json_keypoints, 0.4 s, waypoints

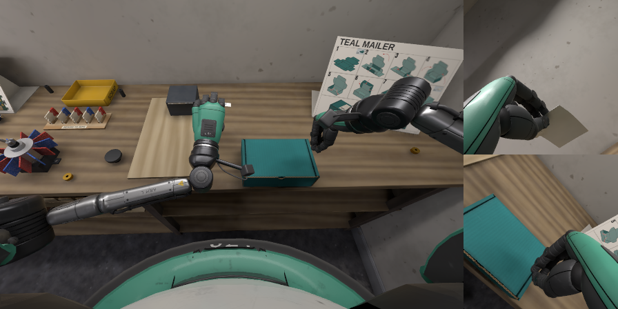R 374 -237 1036, -14 -3 -99, 97 18 -15, 0, tips 15 41 123, 21 51 126, 5 50 124, -12 51 121, -28 87 109. L 483 30 1087, 92 -2 -38, -38 12 -92, 0, tips 15 -43 124, 21 -54 125, 4 -54 125, -12 -49 121, -27 -51 109. Base. Head -1 55. Camera 80 1 1436, 56 -1 -83, -2 -100 0
{"right": {"points": [390.7, -234.0, 1155.1, 363.8, -238.8, 1037.8, 383.3, -235.3, 1034.9], "thumb": [14.7, 41.0, 123.3], "index": [21.4, 51.0, 125.5], "middle": [4.6, 49.5, 124.3], "ring": [-12.2, 50.9, 121.2], "little": [-27.8, 87.0, 109.1]}, "left": {"points": [372.0, 33.1, 1133.3, 478.9, 31.6, 1078.0, 486.5, 29.1, 1096.4], "thumb": [14.8, -43.2, 123.8], "index": [20.7, -54.2, 125.2], "middle": [4.5, -54.0, 124.9], "ring": [-12.1, -49.2, 121.0], "little": [-27.4, -51.2, 109.4]}, "base": [0.0, 0.0, 0.000], "head": [-0.020, 0.955]}

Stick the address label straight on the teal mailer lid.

{"right": {"points": [389.5, -236.0, 1155.1, 362.7, -240.6, 1037.8, 382.4, -237.0, 1034.9], "thumb": [15.7, 44.0, 123.3], "index": [20.9, 48.9, 124.7], "middle": [4.6, 49.2, 124.1], "ring": [-12.1, 50.7, 121.1], "little": [-27.8, 87.9, 109.1]}, "left": {"points": [370.8, 31.0, 1133.7, 477.9, 29.7, 1078.6, 485.4, 27.1, 1096.9], "thumb": [15.5, -54.8, 119.4], "index": [20.6, -47.1, 122.8], "middle": [4.4, -49.8, 123.1], "ring": [-12.0, -49.5, 120.9], "little": [-27.5, -52.0, 109.3]}, "base": [-16.6, -42.2, -0.002]}
